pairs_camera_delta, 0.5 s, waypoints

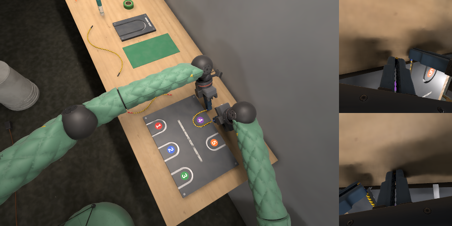R 219 32 845, -20 14 97, 40 91 -5, 5. L 184 -29 847, 26 76 59, 33 51 -80, 5. Camera 784, 9 -39 -92

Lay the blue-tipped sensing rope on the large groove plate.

R: position x=+14 y=+6 z=-11 rotation rx=+0.2 ry=+0.3 rz=+0.0 grip=+11 | L: position x=+0 y=+1 z=-1 grip=-5
